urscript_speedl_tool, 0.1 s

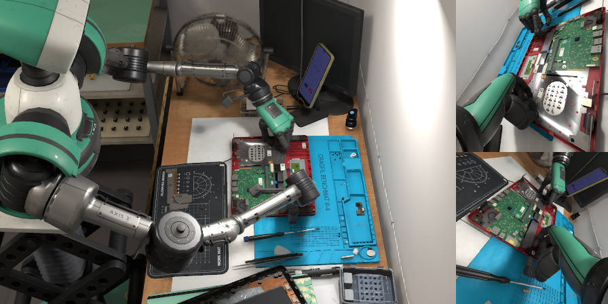R 87 1232 1098, -1 100 0, 2 0 100, 14, tips 18 27 106, 17 67 108, 6 43 74, -10 40 66, -21 39 59. L 57 1239 1340, 1 100 0, -69 1 73, 1, tips 17 -35 106, 18 -59 108, 6 -44 74, -10 -40 66, -22 -39 60. Base. Camera 1246, -4 68 73, 100 6 0

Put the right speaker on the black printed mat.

speedl(in_tool([0.000, 0.000, 0.000, 0.00, 0.00, 0.00]), a=5) # right
rq_move(219) # right
set_thumb([0.000, 0.000, 0.000]) # right
set_index([0.000, 0.000, 0.000]) # right
set_middle([0.000, 0.000, 0.000]) # right
set_ring([0.000, 0.000, 0.000]) # right
set_little([0.000, 0.000, 0.000]) # right
speedl(in_tool([0.000, 0.000, 0.000, 0.00, 0.00, 0.00]), a=5) # left
rq_move(247) # left
set_thumb([0.000, 0.000, 0.000]) # left
set_index([0.000, 0.000, 0.000]) # left
set_middle([0.000, 0.000, 0.000]) # left
set_ring([0.000, 0.000, 0.000]) # left
set_little([0.000, 0.000, 0.000]) # left
set_base([0.000, 0.000, 0.00])
